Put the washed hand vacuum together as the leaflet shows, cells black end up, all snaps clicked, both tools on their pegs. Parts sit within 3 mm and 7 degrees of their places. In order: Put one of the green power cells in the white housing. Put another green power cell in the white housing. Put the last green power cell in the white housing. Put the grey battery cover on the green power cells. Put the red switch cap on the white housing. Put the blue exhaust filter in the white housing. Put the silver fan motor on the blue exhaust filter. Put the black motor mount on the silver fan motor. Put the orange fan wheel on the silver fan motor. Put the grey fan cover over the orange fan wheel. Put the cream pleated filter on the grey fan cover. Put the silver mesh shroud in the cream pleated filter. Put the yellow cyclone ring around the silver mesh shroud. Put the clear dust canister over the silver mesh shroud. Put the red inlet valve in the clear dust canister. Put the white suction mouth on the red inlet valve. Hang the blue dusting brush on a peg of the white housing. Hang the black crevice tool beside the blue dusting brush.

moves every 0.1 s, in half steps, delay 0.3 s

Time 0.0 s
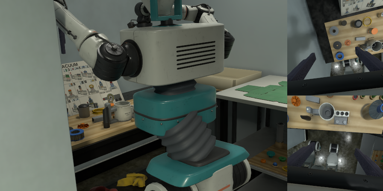C514 R506563595500600500581500559128e574506625 L401538588500600500581500559128e427489520

hold
B500500498
B500500493
B500500485
B500500477
L502500501 B500500469
B500500463
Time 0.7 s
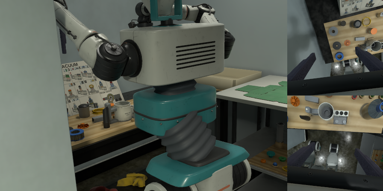C514 R508563596500600500582500557128e577506624 L403538591500600500582500557128e428489522

R502500501 L502500501 B500500456
L502500501 B500500450
B500500444
L502500501 B500500439
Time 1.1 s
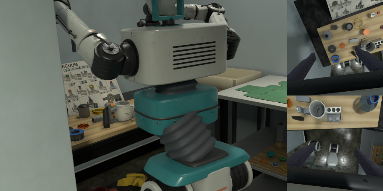C514 R518563598500600500588500547128e590506618 L413538605500600500588500547128e430489534

R501500498 B500500434
B500500429
B500500425
L502500501 B500500423
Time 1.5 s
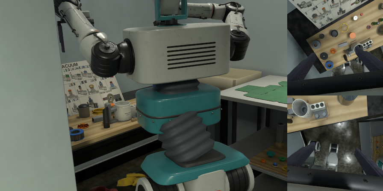C514 R535563600500600500595500530128e609506606 L434538626500600500595500530128e437489553

B500500421
B500500419
B500500418
B500500417
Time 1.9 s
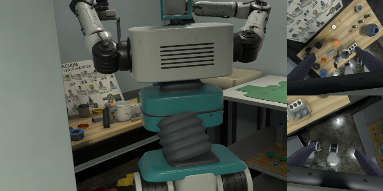C514 R557563597500600500600500507128e631506586 L465538646500600500600500507128e451489575

B500500418
B500500419
B500500421
B500500424
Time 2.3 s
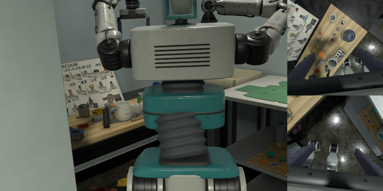C514 R579563588500600500598500482128e648506559 L502538659500600500598500482128e471489594

B500500427
R500500500 B500500431
B500500435
B500500440
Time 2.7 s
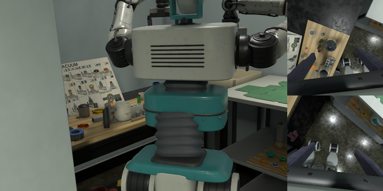C514 R597563575500600500591500459128e657506531 L539538662500600500591500459128e493489606

B500500446
L499500502 B500500452
B500500458
L497500500 B500500465
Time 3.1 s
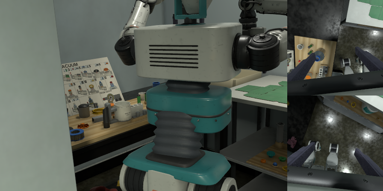C514 R609563562500600500582500443128e659506508 L568538659500600500582500443128e513489612

R499500502 B500500473
B500500480
L499500502 B500500487
L499500502
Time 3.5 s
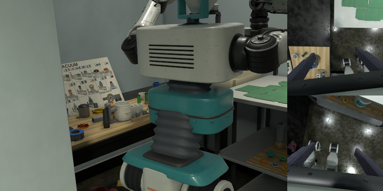C514 R614563554500600500575500434128e659506494 L584538654500600500575500434128e524489614

B506500499
R499500502 B517500500
B530500500
B541500500
